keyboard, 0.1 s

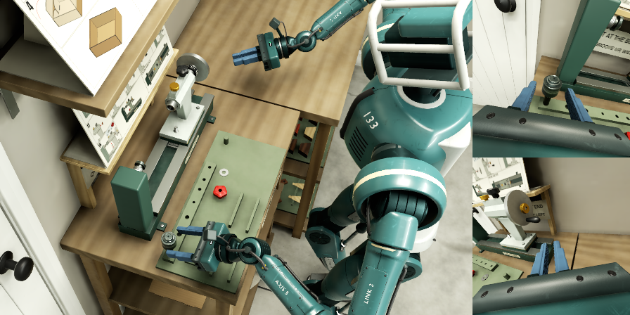R 47 1160 1219, -96 26 -12, -13 0 99, 12. L -98 1221 638, -88 37 29, 32 0 95, 58. Base. Camera 1324, 3 80 59, 100 -4 0

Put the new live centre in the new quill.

L> a5 f3 w2
